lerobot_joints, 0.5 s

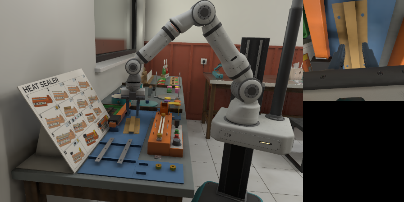R joints 62 32 103 0 45 -91, 311 -470 862, 0 0 -100, -48 88 0, 34. Torso joints 428. Base. Camera 1154 49 1201, -86 -43 -27, -45 89 3
{"j1.pos": 62.0, "j2.pos": 31.7, "j3.pos": 103.1, "j4.pos": 0.2, "j5.pos": 44.9, "j6.pos": -90.5, "grip.pos": 31, "t1.pos": 428.3, "forward.pos": 0.0, "left.pos": 0.0, "turn_left.pos": 0.0}

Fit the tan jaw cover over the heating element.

{"j1.pos": 61.9, "j2.pos": 33.7, "j3.pos": 103.6, "j4.pos": 0.3, "j5.pos": 42.5, "j6.pos": -91.0, "grip.pos": 31, "t1.pos": 428.3, "forward.pos": 0.0, "left.pos": 0.0, "turn_left.pos": 0.0}
